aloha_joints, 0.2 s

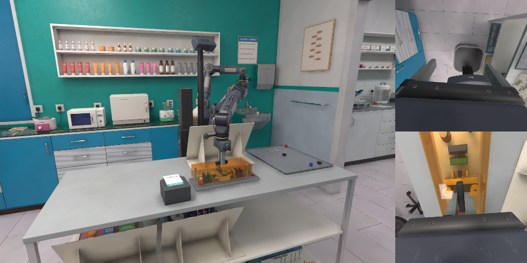R joints 92 44 -39 59 38 68 48, -129 -736 115, -1 0 -100, -8 100 0, 14. L joints -19 14 4 87 -19 87 26, 419 151 385, 0 0 -100, 0 -100 0, 110. Torso joints 574. Base. Camera -527 -1747 537, 25 94 -23, 97 -26 -1
[-0.337, 0.246, 0.072, 1.520, -0.337, 1.525, 0.449, 1.00, 1.608, 0.771, -0.688, 1.026, 0.666, 1.195, 0.830, 0.12, 0.574, 0.000, 0.000, 0.000]

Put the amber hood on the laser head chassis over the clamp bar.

[-0.337, 0.246, 0.071, 1.520, -0.337, 1.524, 0.449, 1.00, 1.608, 0.776, -0.686, 1.026, 0.669, 1.190, 0.829, 0.07, 0.575, 0.000, 0.000, 0.000]
